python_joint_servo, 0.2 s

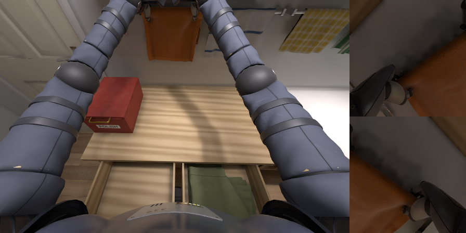R joints 88 2 -40 44 10 -54 33, 851 -93 584, 62 -2 -79, 79 -2 62, 7, tips 15 36 123, 21 58 125, 4 58 124, -12 55 122, -28 60 110. L joints 90 9 -51 44 25 -48 32, 859 126 576, 61 -2 -79, -79 2 -61, 5, tips 16 -39 122, 21 -58 124, 4 -60 124, -12 -57 122, -27 -59 109. Torso joints 681. Base. Head 0 52. Camera 126 0 730, 61 0 -79, 0 -100 0
right.servo_j([1.534, 0.035, -0.705, 0.769, 0.183, -0.946, 0.580])
right.gripper.move(0.007)
right.move_thumb(0.015, 0.036, 0.123)
right.move_index(0.021, 0.058, 0.125)
right.move_middle(0.004, 0.058, 0.124)
right.move_ring(-0.012, 0.055, 0.122)
right.move_little(-0.028, 0.060, 0.110)
left.servo_j([1.572, 0.160, -0.882, 0.766, 0.443, -0.844, 0.551])
left.gripper.move(0.005)
left.move_thumb(0.016, -0.039, 0.122)
left.move_index(0.021, -0.058, 0.124)
left.move_middle(0.004, -0.060, 0.124)
left.move_ring(-0.012, -0.057, 0.122)
left.move_little(-0.027, -0.059, 0.109)
torso.move(0.681)
base.move(0.000, 0.000, 0.000)
head.move(0.001, 0.908)

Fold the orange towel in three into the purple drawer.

right.servo_j([1.514, 0.048, -0.706, 0.816, 0.175, -0.971, 0.594])
right.gripper.move(0.018)
right.move_thumb(0.015, 0.029, 0.124)
right.move_index(0.021, 0.065, 0.125)
right.move_middle(0.004, 0.065, 0.126)
right.move_ring(-0.012, 0.063, 0.121)
right.move_little(-0.028, 0.065, 0.110)
left.servo_j([1.558, 0.175, -0.881, 0.805, 0.437, -0.859, 0.563])
left.gripper.move(0.008)
left.move_thumb(0.016, -0.035, 0.123)
left.move_index(0.021, -0.061, 0.125)
left.move_middle(0.004, -0.063, 0.125)
left.move_ring(-0.012, -0.061, 0.122)
left.move_little(-0.027, -0.062, 0.109)
